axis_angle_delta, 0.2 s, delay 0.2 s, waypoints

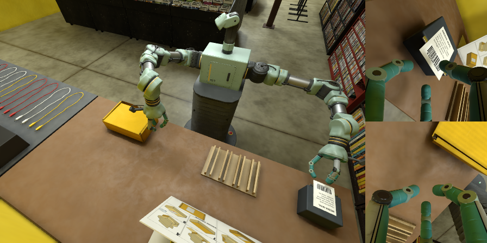R 614 -184 157, 3 0 -100, -100 3 -3, 26, tips 0 -21 146, 18 10 146, -18 10 147. L 551 573 80, 83 -9 -56, 55 -6 83, 49, tips 0 33 147, 28 -16 146, -28 -16 147. Base. Camera 1024 112 768, -60 -24 -76, -37 93 0

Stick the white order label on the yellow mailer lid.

right position: 0.0 0.0 -0.1; rotation: -0.12 -0.12 0.99 0.5; gripper: 2.6; thumb: 0.0 0.0 0.0; index: 0.0 0.0 0.0; middle: 0.0 0.0 0.0
left position: 2.0 -0.1 -0.3; rotation: 0.10 0.22 -0.97 1.4; gripper: 4.9; thumb: 0.0 0.0 0.0; index: 0.0 0.0 0.0; middle: 0.0 0.0 0.0
base: 0.0 0.0 0.0
